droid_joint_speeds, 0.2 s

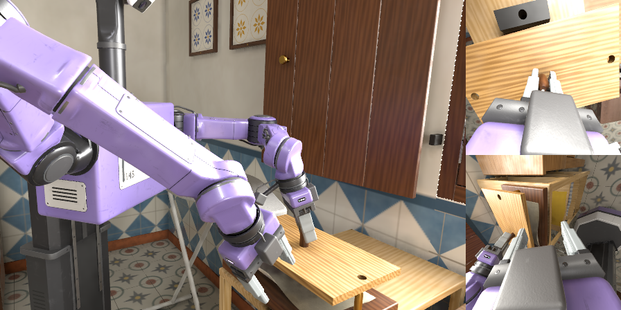R joints 148 44 16 120 -27 -26 52, 493 -180 167, 28 50 -82, -41 -71 -57, 70. L joints 89 27 88 101 -75 -111 135, 528 69 146, 31 15 -94, 42 -91 0, 22. Torso joints 706. Base. Camera 585 -712 476, -30 94 -19, 95 31 2

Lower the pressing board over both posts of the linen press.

[0.04, 0.00, 0.00, 0.00, 0.02, -0.04, 0.02, 0.25, -0.11, 0.00, -0.02, 0.00, -0.14, 0.07, -0.02, 1.00, -0.013, 0.000, 0.000, 0.00]
